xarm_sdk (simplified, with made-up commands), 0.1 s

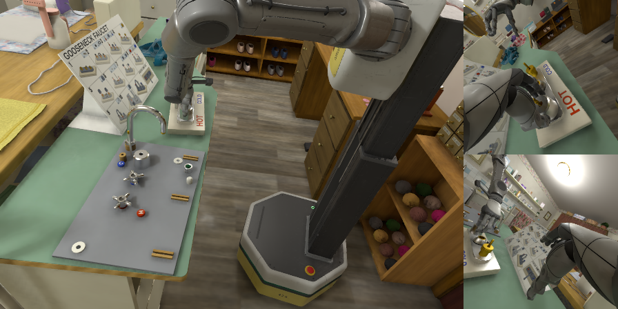R 698 -210 1031, 27 55 -79, 35 70 62, 104, tips 9 -10 133, 25 112 135, 6 113 135, -11 113 131. L 578 115 919, 0 1 -100, -34 94 1, 44, tips 14 -21 134, 26 -80 135, 7 -81 135, -11 -47 60. Base. Camera 266 935 1479, 11 -75 -66, -96 -25 12
right.set_servo_cartesian([698.4, -209.6, 1031.1, 142.0, -0.1, 153.6])
right.set_gripper_position(850)
right.move_thumb(8.8, -10.0, 133.1)
right.move_index(24.9, 112.3, 134.9)
right.move_middle(6.5, 112.7, 135.3)
right.move_ring(-11.4, 113.2, 131.3)
left.set_servo_cartesian([577.6, 115.0, 919.3, 179.7, 0.0, -159.9])
left.set_gripper_position(358)
left.move_thumb(13.7, -20.7, 133.6)
left.move_index(26.3, -80.4, 135.1)
left.move_middle(6.7, -80.7, 135.5)
left.move_ring(-10.7, -46.9, 60.1)
base.move(0.0, 0.0, 0.0)

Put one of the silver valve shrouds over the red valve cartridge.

right.set_servo_cartesian([698.2, -209.8, 1031.2, 142.0, -0.1, 153.6])
right.move_thumb(8.8, -9.9, 133.1)
right.move_index(24.9, 112.2, 134.9)
right.move_middle(6.5, 112.7, 135.4)
right.move_ring(-11.4, 113.0, 131.4)
left.set_servo_cartesian([577.8, 115.3, 919.4, 179.7, 0.0, -159.9])
left.set_gripper_position(455)
left.move_thumb(12.7, -14.1, 133.7)
left.move_index(26.3, -87.0, 135.1)
left.move_middle(6.7, -87.2, 135.5)
left.move_ring(-10.7, -45.4, 64.1)
base.move(-0.1, 0.1, 0.0)
